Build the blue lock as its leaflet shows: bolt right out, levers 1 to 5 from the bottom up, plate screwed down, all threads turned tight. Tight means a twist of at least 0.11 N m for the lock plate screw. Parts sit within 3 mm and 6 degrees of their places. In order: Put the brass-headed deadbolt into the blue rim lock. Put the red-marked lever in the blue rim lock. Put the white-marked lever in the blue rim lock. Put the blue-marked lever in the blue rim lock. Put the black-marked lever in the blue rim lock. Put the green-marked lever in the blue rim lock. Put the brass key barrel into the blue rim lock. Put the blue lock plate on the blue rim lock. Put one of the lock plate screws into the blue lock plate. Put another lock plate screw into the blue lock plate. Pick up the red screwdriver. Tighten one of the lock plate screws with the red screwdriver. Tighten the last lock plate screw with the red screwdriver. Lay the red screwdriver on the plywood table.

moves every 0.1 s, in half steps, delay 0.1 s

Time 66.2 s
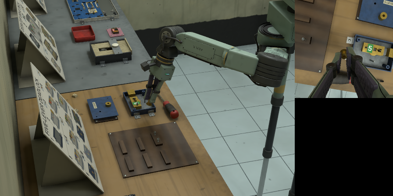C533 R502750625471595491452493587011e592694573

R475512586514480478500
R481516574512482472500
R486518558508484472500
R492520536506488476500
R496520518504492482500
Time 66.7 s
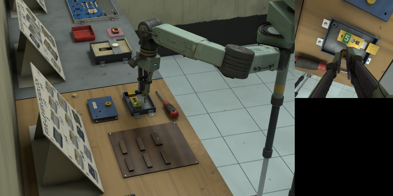C533 R496754644493600498437497577011e569693585

R498514506504496490500
hold
R500500500500500500500
hold
hold
R500504500
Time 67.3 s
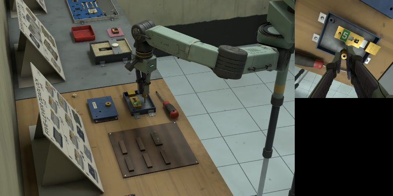C533 R496756646500600500435500576011e564695587

R500506500
R500510500
R500512502
R500518502
R500520500
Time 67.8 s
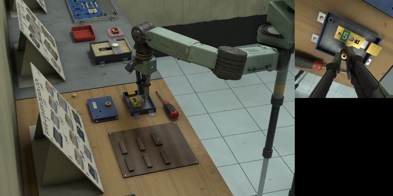C533 R496758646500600500435500576011e564696587

R500524500
R500522500
R500516500
R500508500500500500510
R500502500500500500506
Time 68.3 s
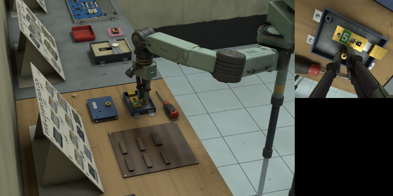C533 R496764646500600500435500576011e564698587

hold
hold
hold
hold
R500486500
R498472500500500502517e504492500
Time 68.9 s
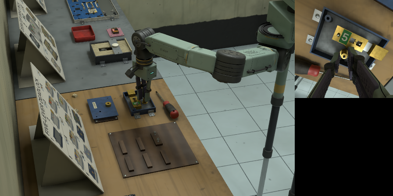C533 R496764646500600500435500576017e564699587

R490460496498500514500e516486494
R478460494496500528500
R460464488496500538500
R442472484496500538500
R418482477496500532500
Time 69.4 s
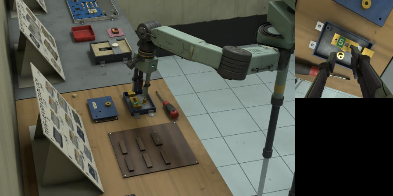C533 R491755645482598498436490576034e568695585

R400490471498500522500
R394504469500500502500
R398514469500498486500
R426528479502500478500
R460534488502500478500
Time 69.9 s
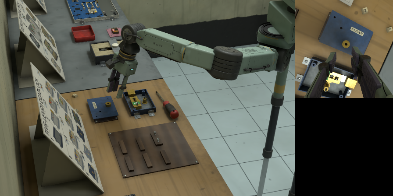C533 R466753637472596496436485576034e559698591

R482524494500500486500
hold
R500500500500500500500
hold
R500502500500500498496
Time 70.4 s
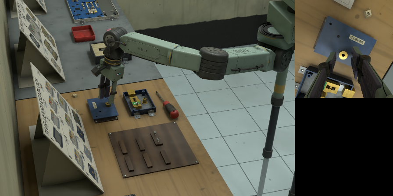C533 R461758636483599497435491576034e552702597

R500512500502500488500
R500522502504500476500
R500528502502500476500
R500528504502500482500
R500518502
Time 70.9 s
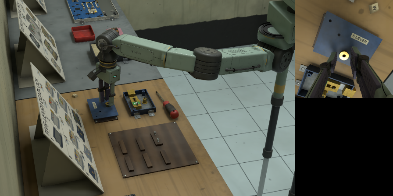C533 R461762636496600499435498576030e546705602

hold
hold
R502500500500500500479
hold
R500500500
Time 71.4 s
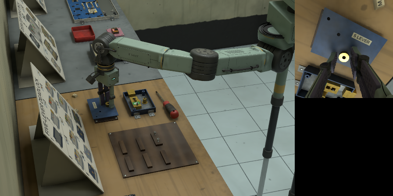C533 R461764636500600500434500576029e545706603

hold
hold
hold
R500498500
R500490500
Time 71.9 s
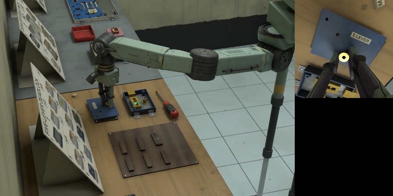C533 R461764636500600500435500576020e545706603

R504478500
R528462508498500506500
R558452516498500512500
R586460523500500512500
R600480527500500506500
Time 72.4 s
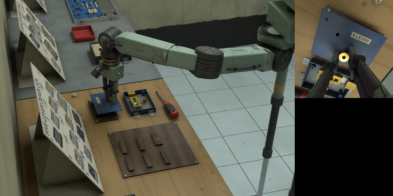C533 R467758638495600499435498576020e550701598

R606494531500500498500
R602500529502500492500
R584512523502500488500
R554522514502500488500
R528518508502500490500
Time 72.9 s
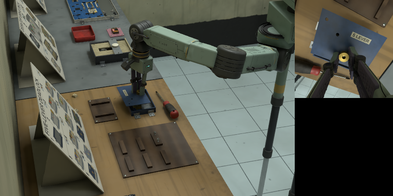C533 R492756645496600499435498576020e564695588

hold
hold
hold
R500502500500506500500e496510498
R500506502498510500500
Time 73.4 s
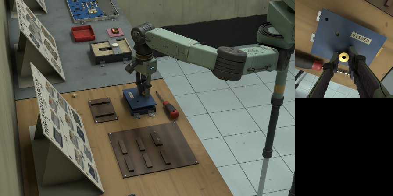C533 R496759646500600500434500576020e564696587

R500510502
R500512500
R500510500
R500508500500500500510
R500504500500500500508
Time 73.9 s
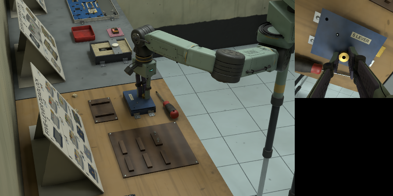C533 R496762646500600499438501578020e563699587

hold
hold
hold
hold
R500486500
R500472498500498502494
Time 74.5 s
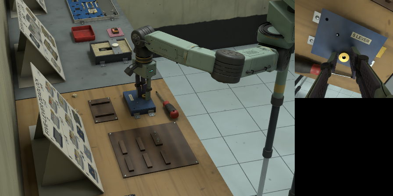C533 R496762646500600499438501578028e563699587

R502466488500490512500
R504468476498480522500
R508474450496472530500e566496457
R509478422496466534500e584518443
R513488404500462530500e592522445
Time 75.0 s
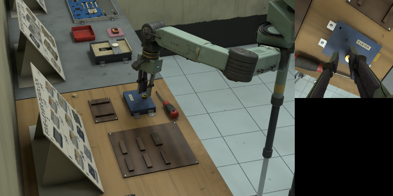C533 R497754638483599496427490568022e572695582

R515492398502460524500
R517494396502462516500
R519498398502462510500
R519502396504462504500
R519504394506460500500
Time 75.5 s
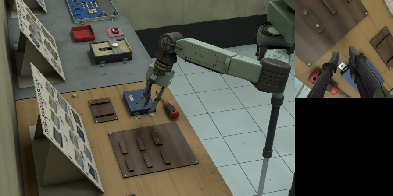C533 R501752611469594488411476538022e595698571

R519506398508462494500
R519510402510462490500
R517514408510464488500
R515518422510466488500
R512522446510472488500
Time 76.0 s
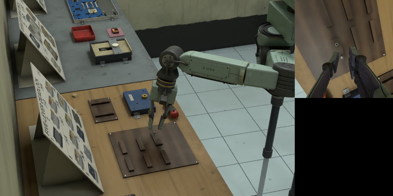C533 R506755585480597488402480503022e605700569

R506524472508480490500
R502514490
R502506496500496498500
R500500500
hold
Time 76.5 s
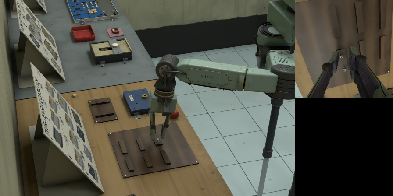C533 R508759579487599491401486490022e604702568

hold
hold
R502508502508500490496
R502516502514502482500
R500524500512502482500
R502524498508500486500
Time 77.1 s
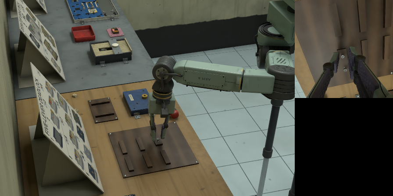C533 R508760580494600496401493490018e601703568

R502516500
hold
hold
R500500500500500500488
hold
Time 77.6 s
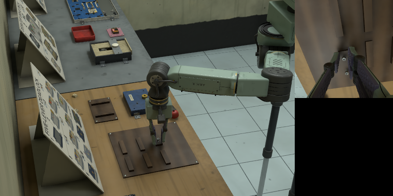C533 R508764580500600500401500490018e598705569

hold
hold
hold
hold
R500496500500500500497
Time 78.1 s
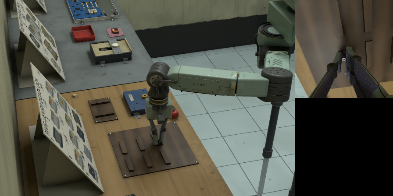C533 R508764580500600500401500490008e598705569

R500482500
R498464502500500502500
R494458510494494512500
R488460522488488522500e526482500
R480470538486484528500
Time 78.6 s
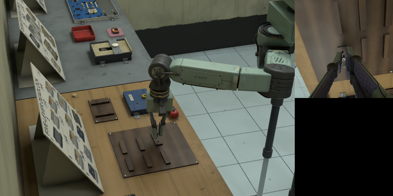C533 R507757581494600497401494487008e599702569

R470476554488482532500
R463482574492480532500
R459488588498478526500
R455494602506474518500
R455500604514474506500
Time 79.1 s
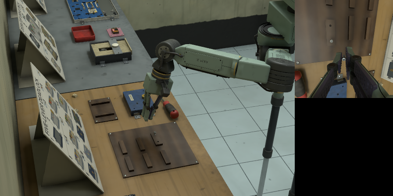C533 R498752599471595486410468471008e600697570

R457506600518476492500
R463510588518478480500
R469516576518480472500
R476518558516482470500
R486522538512486474500
